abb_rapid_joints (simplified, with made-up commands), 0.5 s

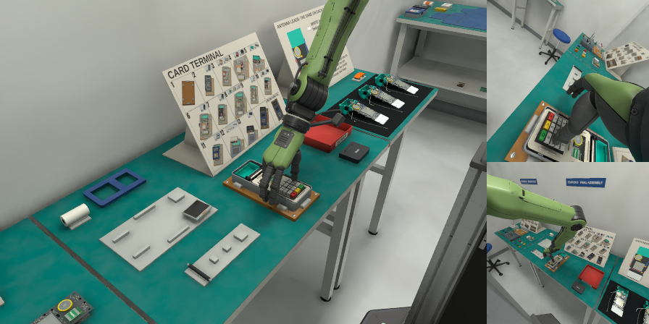R joints -53 56 92 -2 56, 205 -453 886, 0 0 -100, 100 1 0, 90, tips 15 -6 124, 24 99 125, 6 99 125, -10 40 66. Torso joints 907. Base. Camera 804 -78 1443, -63 -52 -57, -64 77 0
MoveAbsJ [-53.0,56.4,92.2,-2.0,55.8], v10, fine, tool0;
g_MoveTo 90.4;
Set_thumb [15.0,-6.0,124.1];
Set_index [23.8,99.5,125.1];
Set_middle [5.9,99.3,125.4];
Set_ring [-10.3,40.1,65.7];
Set_torso [907.4];
Set_base [0.0,0.0,0.0];

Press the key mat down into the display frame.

MoveAbsJ [-53.3,56.9,92.5,-2.0,56.4], v10, fine, tool0;
g_MoveTo 90.5;
Set_thumb [15.1,-6.2,124.1];
Set_index [23.7,99.7,125.2];
Set_middle [5.8,99.5,125.4];
Set_ring [-10.3,40.2,65.2];
Set_torso [904.0];
